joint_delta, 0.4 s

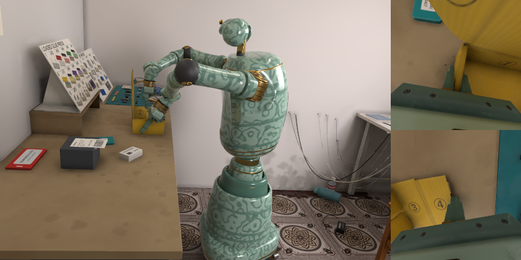R joints 114 47 -115 98 -107 80 -158, 543 -251 22, 6 7 -100, 7 -100 -6, 0. L joints 118 27 -123 117 -149 78 -94, 542 119 23, 56 4 -83, 7 -100 0, 10. Torso joints 237. Base. Camera 469 1509 528, -11 -94 -33, -99 9 9

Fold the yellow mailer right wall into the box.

R453606582544588382480500 L488489488495466509524499 B500500500
